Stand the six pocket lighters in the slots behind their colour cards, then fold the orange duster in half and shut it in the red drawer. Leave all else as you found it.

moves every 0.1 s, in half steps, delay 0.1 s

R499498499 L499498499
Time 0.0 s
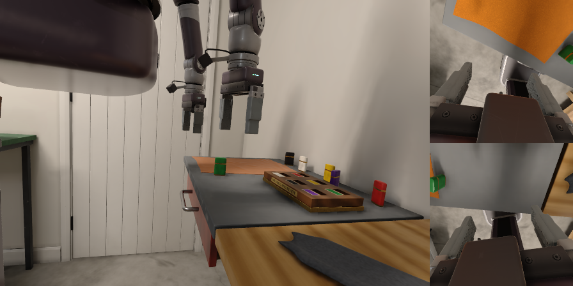C507 R512509371500600500548500412094e495389348 L479517445500600500549500413094e461395428

B503504495
B509514482
B518526466
B526537453
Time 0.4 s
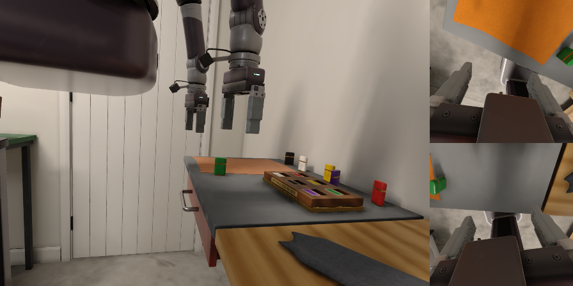C507 R514509372500600500544500410094e496389349 L483517447500600500546500411094e463395430

B531544444
B532545442
R501500498 B530542445
B525535454
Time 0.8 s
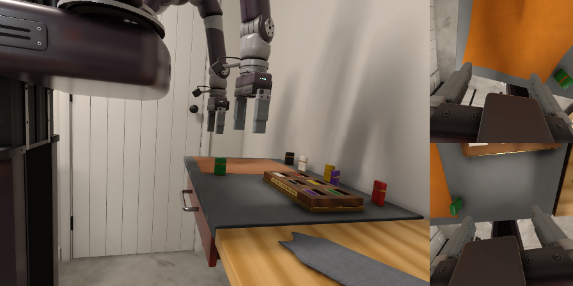C507 R521509382500600499529499404094e499389360 L503518462500600499531499405094e480395445

B517524468
B508511485
hold
hold
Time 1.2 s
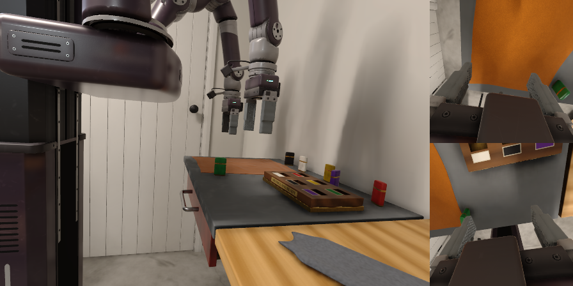C507 R526510385499600500521500402094e502389367 L515517466500600500523500403094e492394453

hold
hold
hold
hold
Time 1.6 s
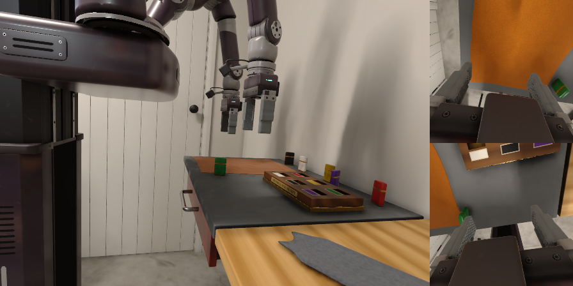C507 R525509384499600500521500402094e502389367 L514517465500600500523500403094e492395453

hold
hold
R505502478 L519500499500504496460
R516504454 L546504502503506490460
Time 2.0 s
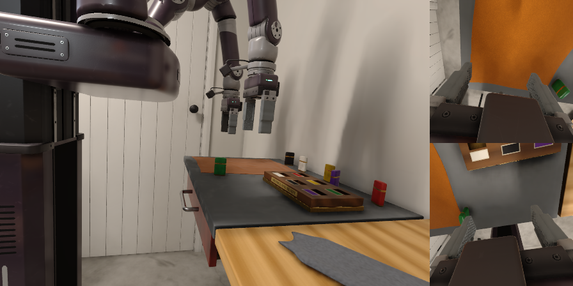C507 R525509384500600500521500402094e502389367 L514517465500600500523500403094e492395453

R524508426 L573508503504510484460
R529510407 L594508503502514479479
R532510397 L605508504503516477500
R532510394 L606508505503516477500
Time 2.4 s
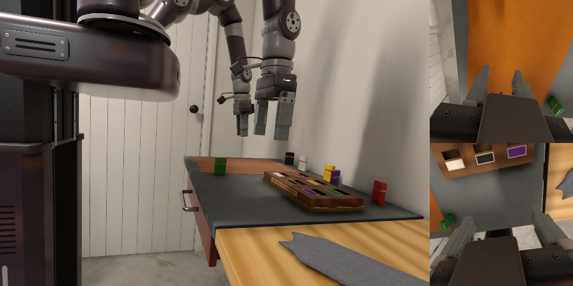C507 R531511368499600500521501402094e507390359 L532519466513599501514500401040e496399453

R531512396 L605508504502516476500
R532512397 L605506507500516475500
R532510397 L605506507500516475500
R532510397 L605506504500514475500
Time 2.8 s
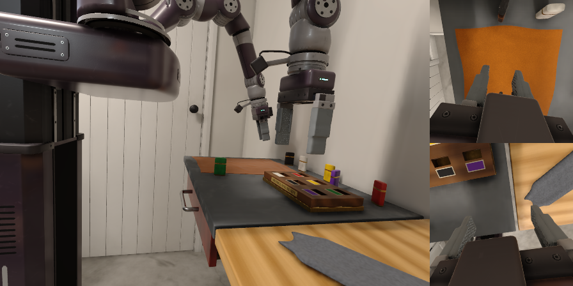C507 R539514346499600501521501402094e514392344 L555522468529596500502499400040e502408453

R530510402 L598506503500514475500
R527508412 L585508502498514478500
R519506435 L557512503500508484500
R513504459 L530516503500504491500
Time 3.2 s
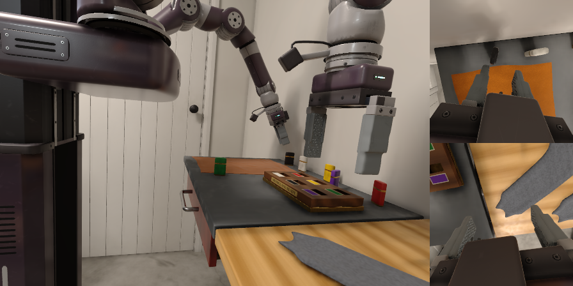C507 R545516328499600501521501402094e518395331 L573524469541591496493499400040e506419454

R506500480 L511510501500502496500
R499498493
hold
hold
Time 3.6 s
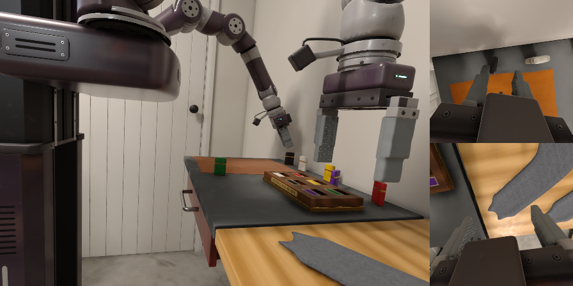C507 R547517323499600500521500402094e519396327 L577527469545589496491499400040e507424454

hold
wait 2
R497498501
L496496500
hold
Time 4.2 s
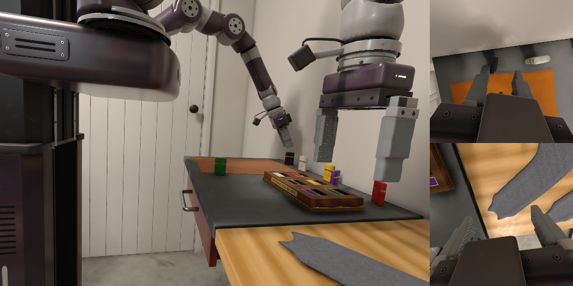C507 R547517323499600500521500402094e519396327 L577527469545589496491499400040e507424454

L497498501
hold
L501502503500492500500
L508506506500480504500
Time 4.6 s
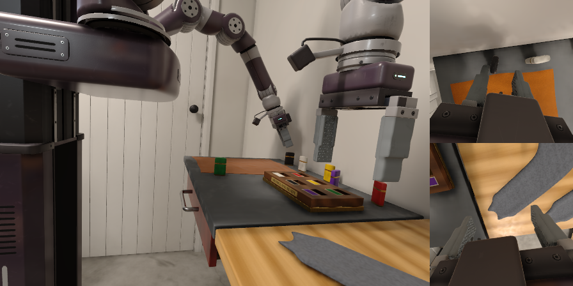C507 R546517323499600500521500402094e519396327 L577526470545589496492499400040e507424454

L513512509500468509500
L516516513501458512500
L516528513500460509500
L510542510500470504500
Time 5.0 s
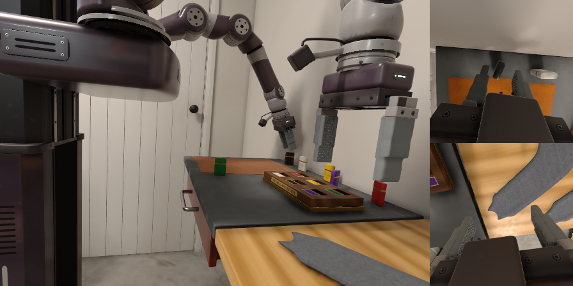C507 R547517323499600500521500402094e519396327 L580530472539592506517499401040e513424453

L504544505501484503500
L499534502500494500500
L497522501500498500460
hold
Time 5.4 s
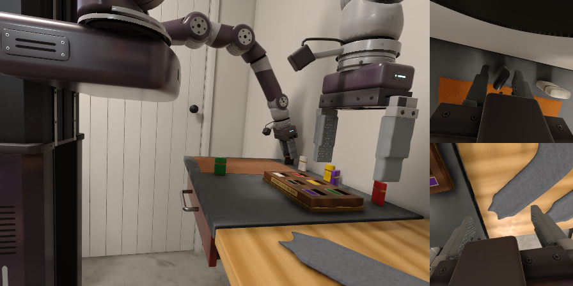C507 R547517323499600500521500402094e519396327 L582539473536593510527499404040e516433452

L499500502
L497500501
hold
hold
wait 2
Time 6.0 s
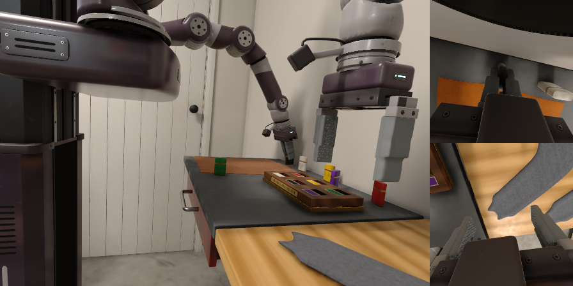C507 R546517323499600500521500402094e519396327 L582540473536593510528500404013e517434452

L497476501
L496450498
L498420492501504498500
L492410480500510500500
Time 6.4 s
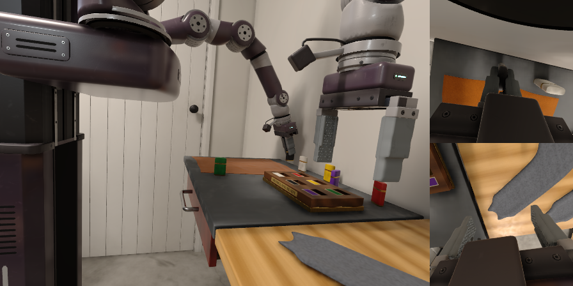C507 R547517323499600500521500402094e519396327 L581533472536593510527500404013e516430452

L485432447500528500500
L477466411498544499500
L472488392497552501500
L470496386499556502500
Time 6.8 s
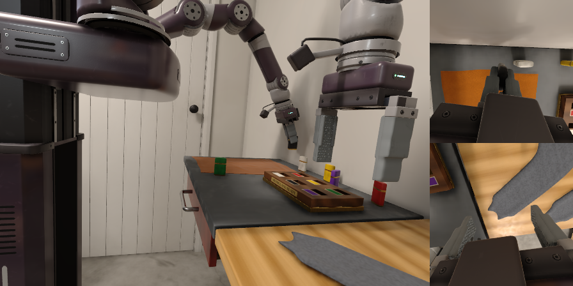C507 R546517323499600500521500402094e519396327 L578521459538593502504500400013e512416447

L469498388500558500500
L469498388498558499500
L466496389497556501500
L465498388497556501500
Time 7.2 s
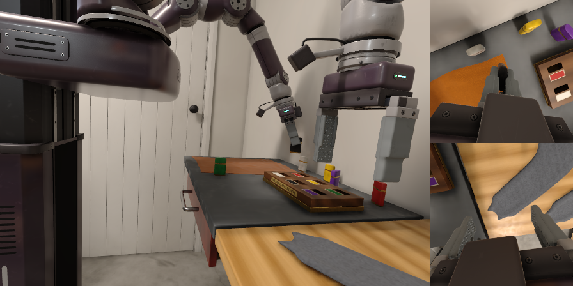C507 R547517323499600500521500402094e519396327 L572521435535593486463500407013e509413438

L466498389498556499500
L466498389498556499500
L465498391498556499500
L464498393498558499500
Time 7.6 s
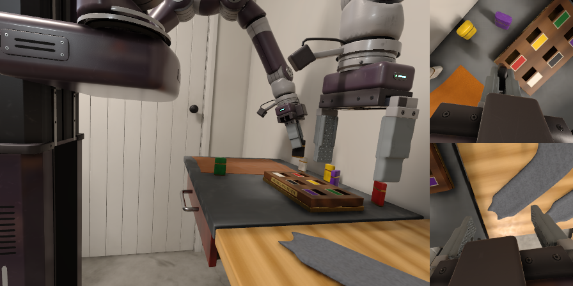C507 R547517323499600500521500402094e519396327 L565521411526593474429500430013e507413428

L464496393499558502500
L464500394499556502500
L467512405498548499500
Re498502499 L473526424498540499500e513528459
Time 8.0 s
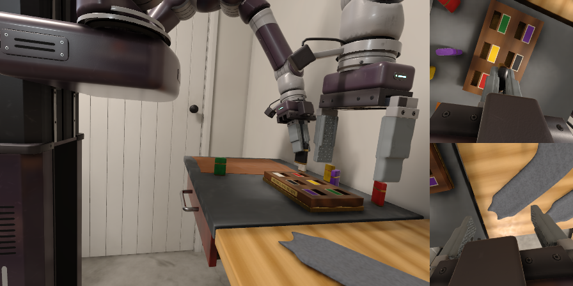C507 R547517323499600500521500402094e519396327 L558522388513593466407500464013e507414417

L483532455498524499500
L493532483498510499500
L496518498
hold
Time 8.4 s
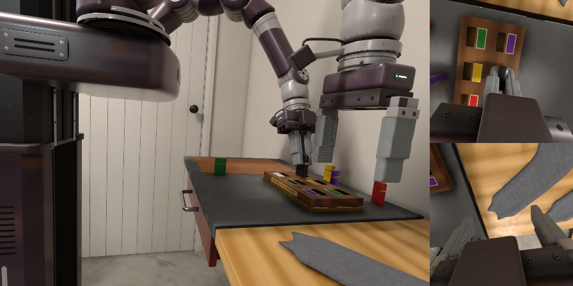C507 R547517323499600500521500402094e519396327 L556529379507593463402499479013e509420411

hold
R497496501
L499498502
L502502510
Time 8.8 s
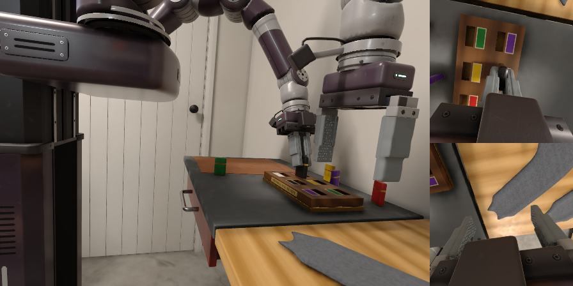C507 R546517323499600500521500402094e518396327 L555529379508593463402500479013e509421411

L503504515
L504506518500498500500
L503508515
L502514510
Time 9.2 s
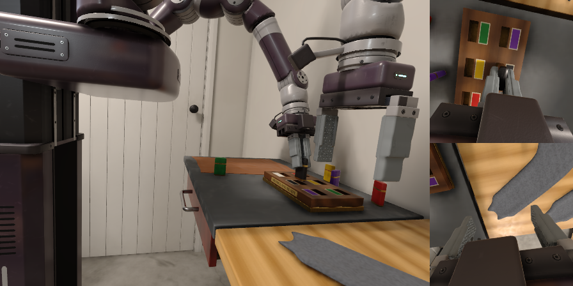C507 R547517323499600500521500402094e518396327 L557530382508593463402499478013e510422413

L498520504
L497522501
L496520503
L496510503
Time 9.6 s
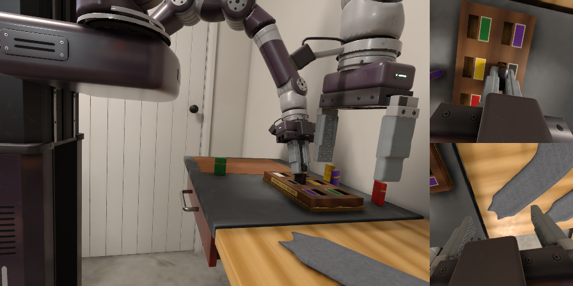C507 R547517323499600500521500402094e518396327 L557535383508593464402499478013e511425413

hold
hold
L497498501500500500517
hold
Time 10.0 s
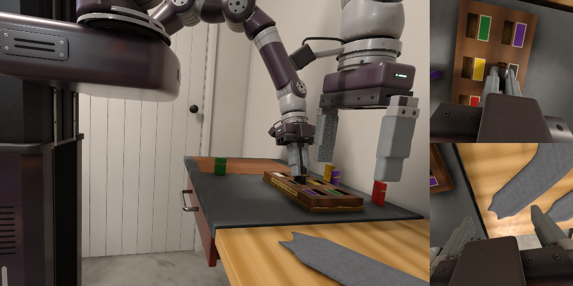C507 R547517323499600500521500402094e518396327 L557536383508593463402500478018e511427413

L499498502
hold
L497494501
L497474501
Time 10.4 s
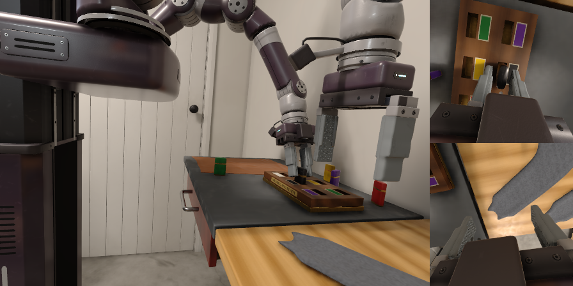C507 R547517323499600500521500402094e518396327 L557536383508593463402499478030e511427413

L500454500500498500500
L513446498498488499500
L527450492498476499526
L536468488497470501500
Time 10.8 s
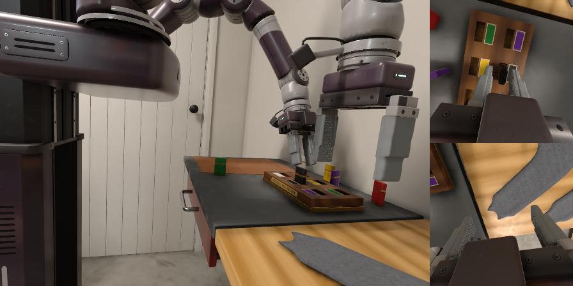C507 R546517323499600500521500402094e518396327 L559527382511592463404500472033e509421413

L541488488497468501500
L541498488498468499500
L541498488497466496500
L538496489497466496500
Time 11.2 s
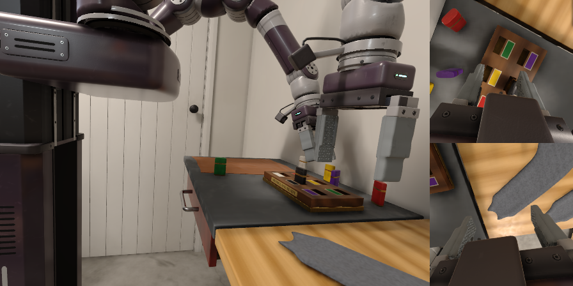C507 R547517323499600500521500402094e518396327 L567524380518592465412499452056e510420411

L540496489496468498500
L540498489498468499500
L540498489499466497500
L540498489497466496500
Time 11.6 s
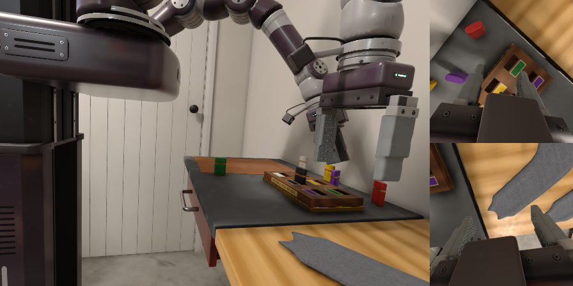C507 R547517323499600500521500402094e518396327 L577524377528591470429499429056e512423408

L537498490497466496500
L537496490499466497500
L539496491499466497500
L540498492500466496500
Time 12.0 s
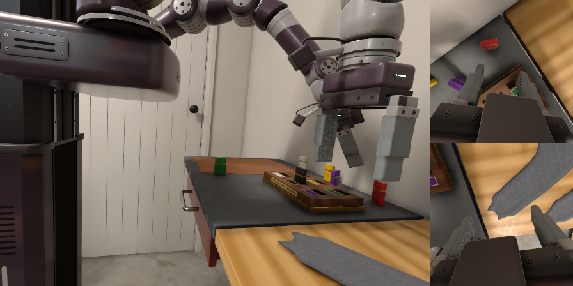C507 R547517323499600500521500402094e518396328 L586524375536590478449499414056e514426404

L537498490500468496500
L534500491499468497500
L533504493499470497500
L522510496499478497500
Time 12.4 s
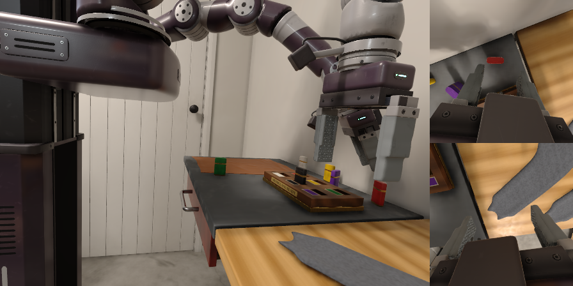C507 R547517323499600500521500402094e518396328 L595524372542590487471500404056e516433400

L512512499499488497500
L504506500499494497500
hold
hold
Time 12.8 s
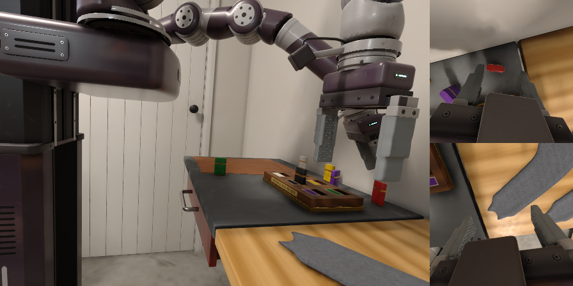C507 R547517323499600500521500402094e518396328 L598527372544589491480500402056e516440399

hold
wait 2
L507510508500496500500
L516524513500492500500
L515540510500494500500
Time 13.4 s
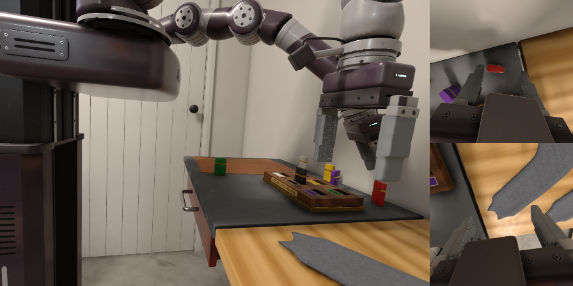C507 R546517323499600500521500402094e518396328 L599528372544589491481500402056e516441399

L510548507498496499500
L503542504
L499528502501500498460
L497514501501500498460
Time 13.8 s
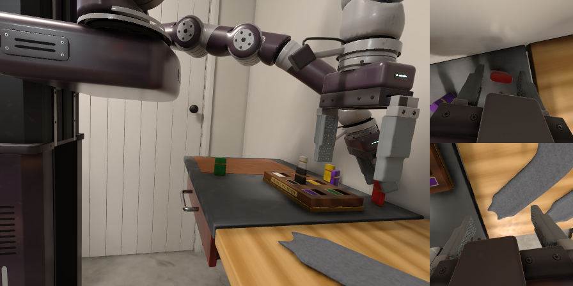C507 R547517323499600500521500402094e518396328 L602537374544589492484499401056e517455400

L497504501498500499460
L497498501498500499490
L497500501500500500490
L497500501500500500490
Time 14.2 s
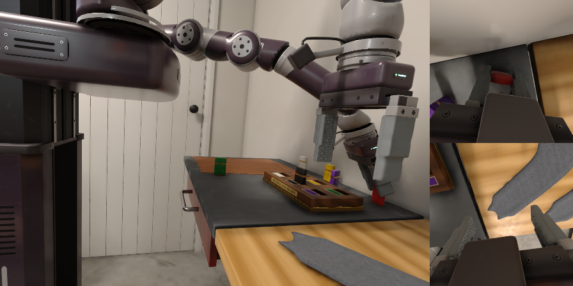C507 R546517323499600500521500402094e518396328 L602539374545589492484499401035e517458400

hold
hold
hold
L496478503
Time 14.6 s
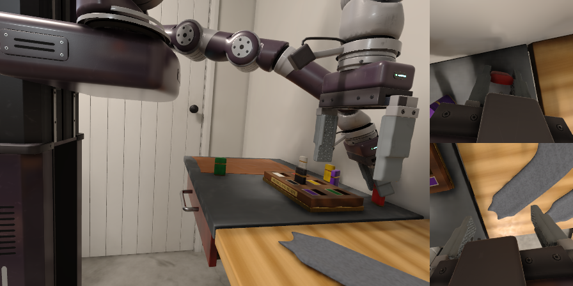C507 R546517323499600500521500402094e518396328 L602539374545589493484500401035e517458400

L495452502
L493420505500498500500
L484408514500496500500
L460430537502486501500
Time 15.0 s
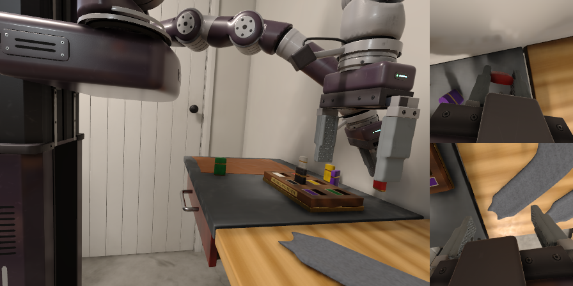C507 R547517323499600500521500402094e518396327 L601528374545589493485499401035e517446400

L435464563502478501500
L424486575500474500500
L418494576499472502500
L417498578501472503500
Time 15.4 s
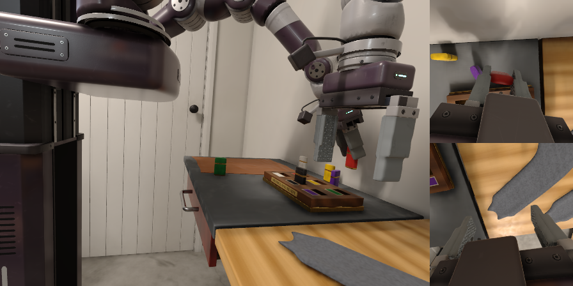C507 R546517323499600500521500402094e518396328 L587521387546589500501499400035e513424403

L418502576502472501500
L428518566502476501500
L442532553502480501500
L467536532500488500500
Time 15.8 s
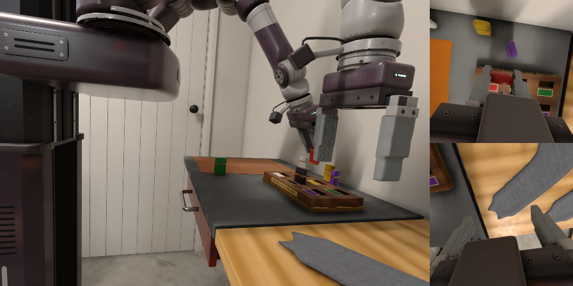C507 R546517323499600500521500402094e518396327 L573522400545589507517499402035e504417408

L489532512
L496518503
L497504501
hold
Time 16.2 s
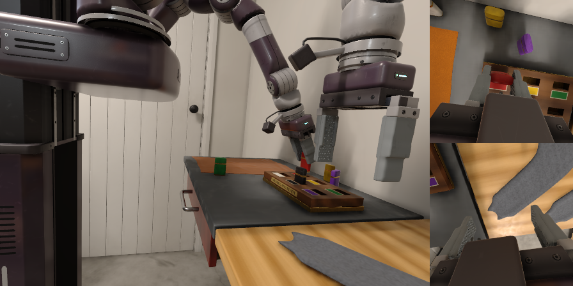C507 R547517323499600500521500402094e518396327 L569529404544589510523499403035e502422410

hold
hold
L496506500
L494514499
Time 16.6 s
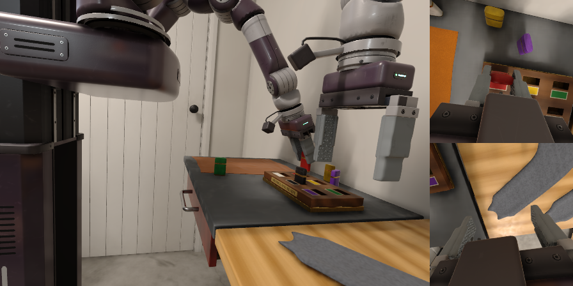C507 R546517323499600500521500402094e518396327 L569529404544589510523499403035e502422410

L496520500
L496522500
L497522501
L497518501
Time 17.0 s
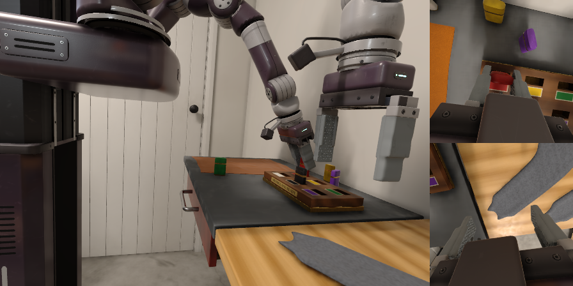C507 R547517323499600500521500402094e518396327 L568534403544589510523499403035e502426409

L496510503
hold
hold
hold
L499498502500500500513
